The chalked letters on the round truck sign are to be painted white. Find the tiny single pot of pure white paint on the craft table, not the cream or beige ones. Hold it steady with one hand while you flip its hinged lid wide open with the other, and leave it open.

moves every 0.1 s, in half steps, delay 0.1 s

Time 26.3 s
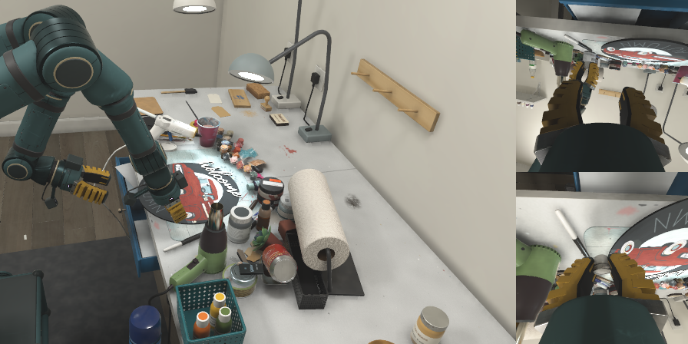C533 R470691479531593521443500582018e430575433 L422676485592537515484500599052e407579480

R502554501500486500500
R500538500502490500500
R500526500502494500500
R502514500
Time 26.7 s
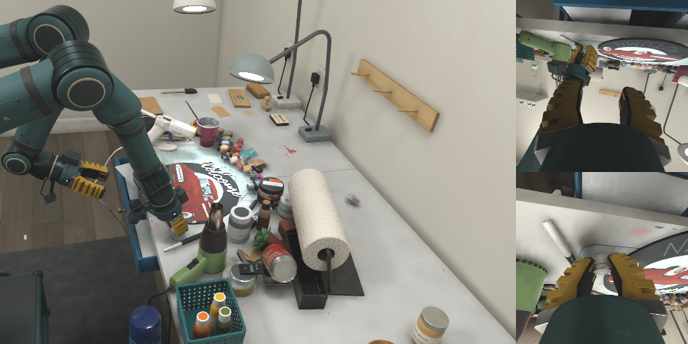C533 R471701480529593524436500577018e434583433 L421676486592537513486500599052e407580481

hold
hold
hold
hold
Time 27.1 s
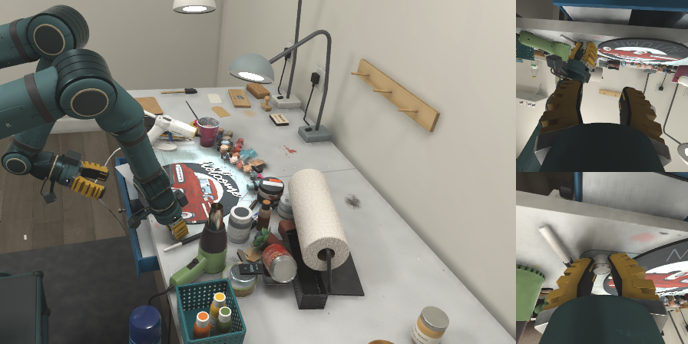C533 R471702480529593525435500576018e435583432 L421676486592537513486500599052e407580481

R498500500498500500511
hold
R500500500500498500500
hold
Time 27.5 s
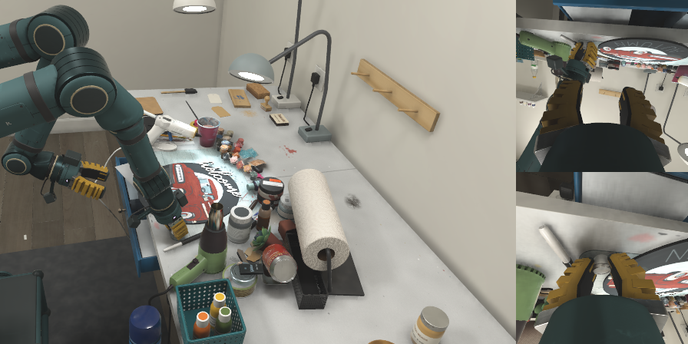C533 R471702480528593524435500576018e434583433 L421676486592537513486500599052e407580481

hold
hold
hold
hold
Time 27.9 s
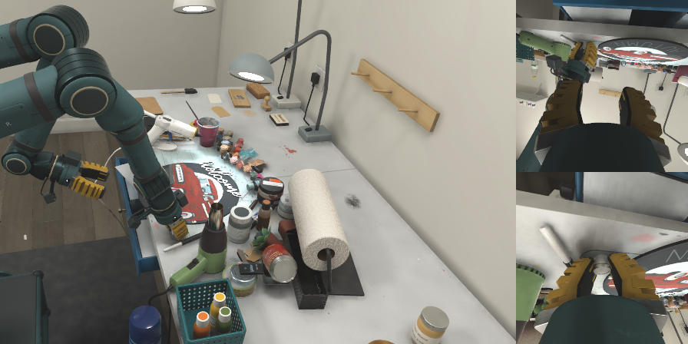C533 R471702480528593524435500576026e434583433 L421676486592537513486500599052e407580481

hold
hold
R500500502500504500500
R500500502500514500500
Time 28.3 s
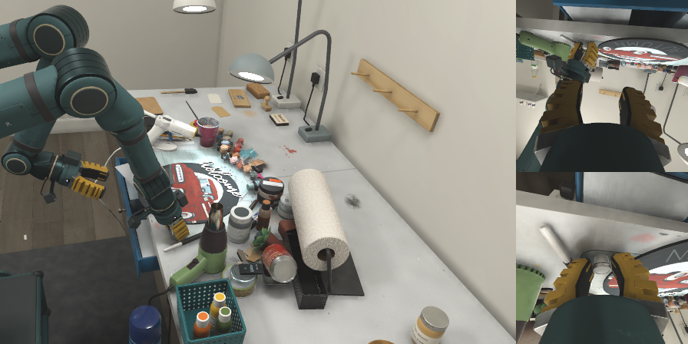C533 R471702480528593524435500576028e434583433 L421676486592537513486500599052e407580481

R502498500500526500500
R502498500500532500500
R502498500500534500500
R502502501500534500500
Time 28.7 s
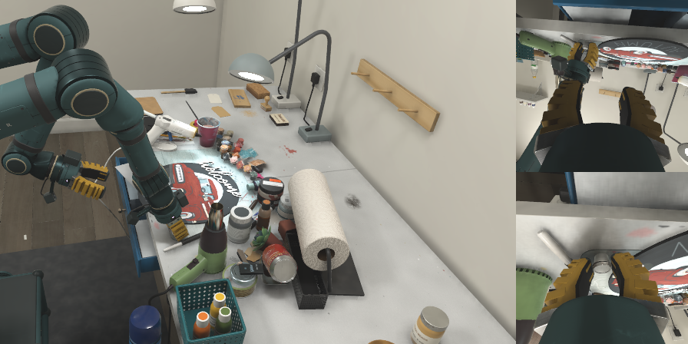C533 R471702480532593519449500586028e434584433 L421676486592537513486500599052e407580481

R502502501500534500500
R504504499500534500500
R504502499500530500500
R502502500500520500500
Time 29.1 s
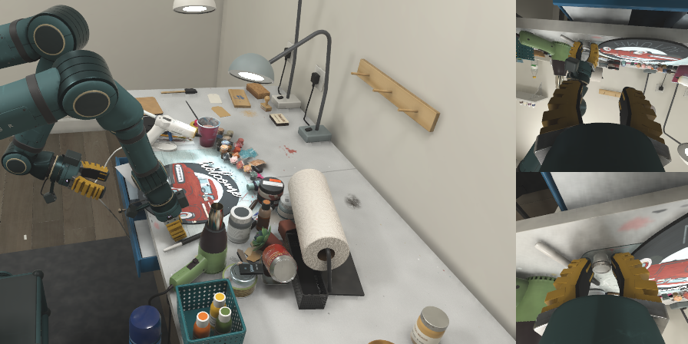C533 R472702480535593512469500595028e434585434 L421676486592537513486500599052e407580481

hold
hold
hold
R502502501
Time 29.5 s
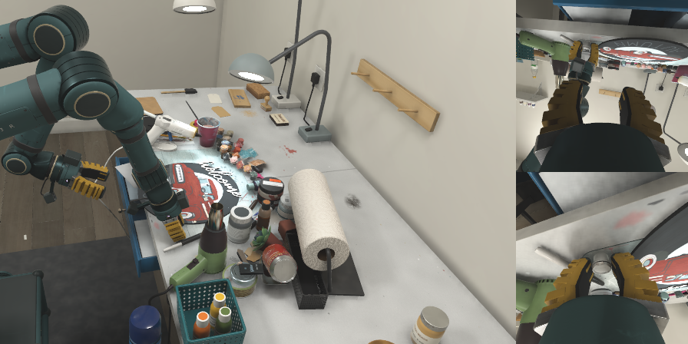C533 R472703480536593509478500597028e434585435 L421676486592537513486500599052e407580481

hold
R502500501
R502500501500500500497
hold
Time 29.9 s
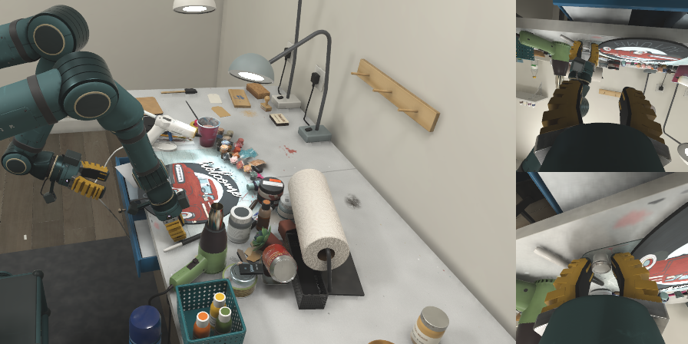C533 R472703480536593509477500597028e434586435 L421676486592537513486500599052e407580481

R500502500500500500497
hold
hold
hold
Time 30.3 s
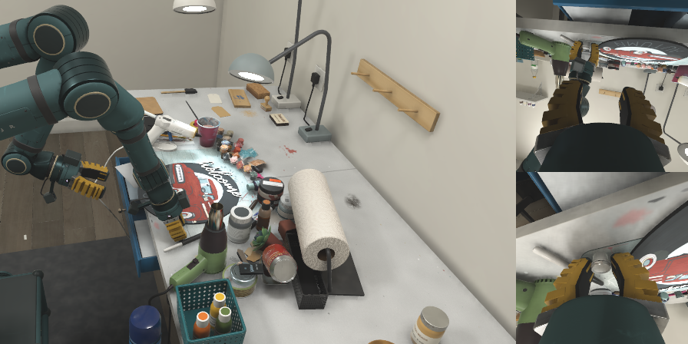C533 R472703480536593509477500597027e434586435 L421676486592537513486500599052e407580481

R500500500500500500490
R500500500500500500490
R500500500500500500490
R500500500500500500490
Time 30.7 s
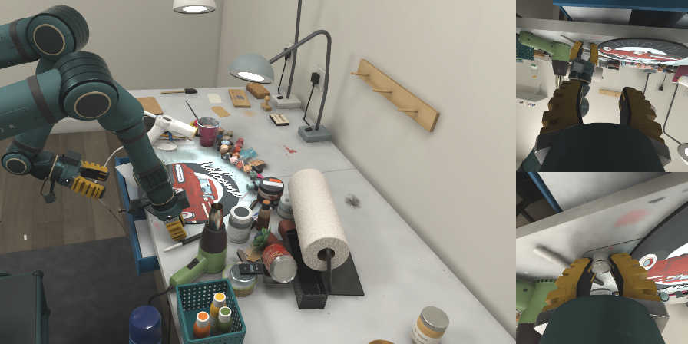C533 R472703480536593509477500597021e434586435 L421676486592537513486500599052e407580481

R500502500500500500491
hold
hold
R500488500
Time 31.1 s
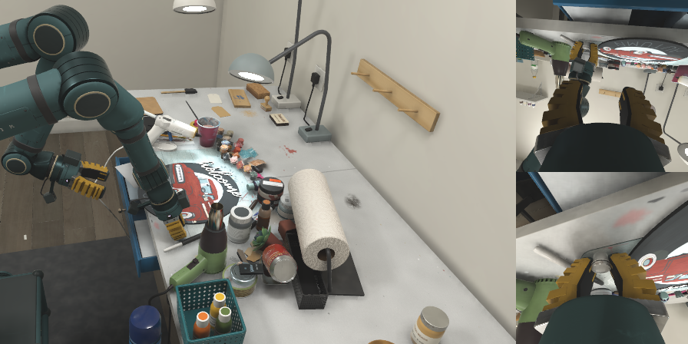C533 R472702480536593509477500597020e434586435 L421676486592537513486500599052e407580481

R500466500
R498440500 L507500488500498500500
R494422500 L519500468500494498500
R487412497 L536502448501488498500
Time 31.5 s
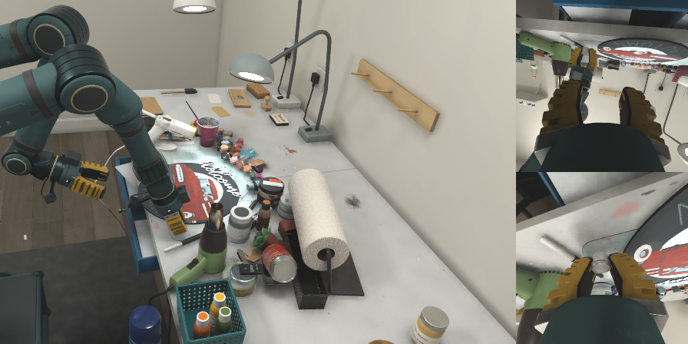C533 R472694480536593509477500597019e432577432 L422676485592537514485500599052e407579479

R480412495500502500500 L548506435501486496500
R476422494 L554506427501484496500
R476432494 L558506426501482496500
R481444497 L563504439501484498500
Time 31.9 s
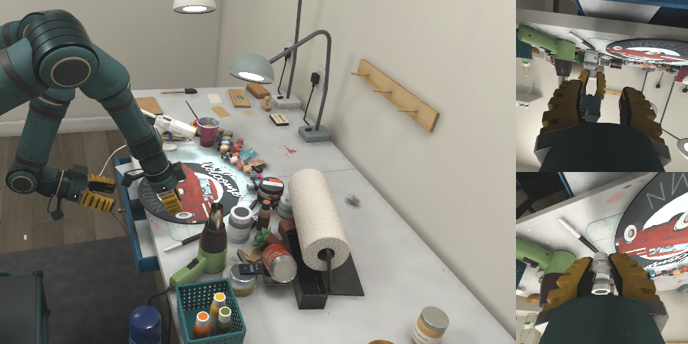C533 R468677479537593509478500598019e426564426 L433677472591534524474500597052e406579470

R485458498 L569500462500486498500
R491476498 L569496487500488498500
L560494502500490500500
R500498500 L548494509500494500500
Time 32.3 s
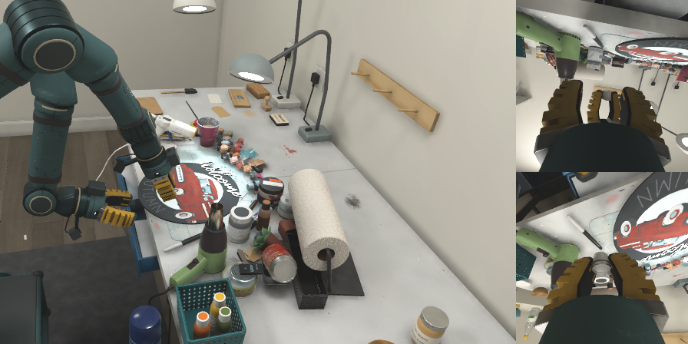C533 R465669478537593509478500598019e424560424 L445678465589532533465500594052e406580468

L535494508500496500500
L520496505
L509498502
hold
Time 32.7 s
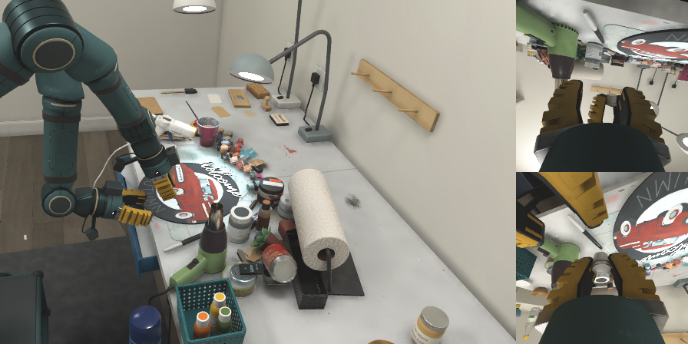C533 R465669478537593509478500598019e424560424 L453676466587532536462500592052e406579469

hold
hold
hold
hold
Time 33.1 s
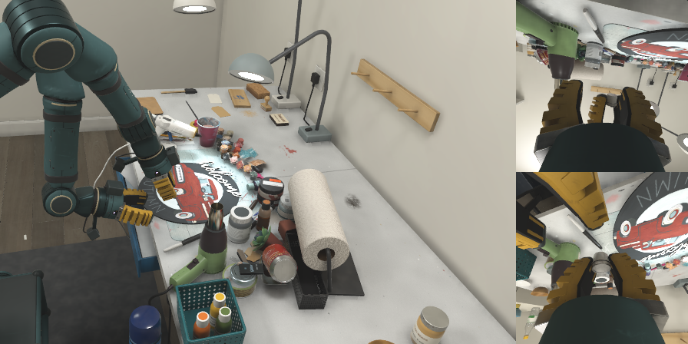C533 R465669478537593509478500598019e424560424 L453676466588532536462500593052e406579470

hold
hold
hold
hold
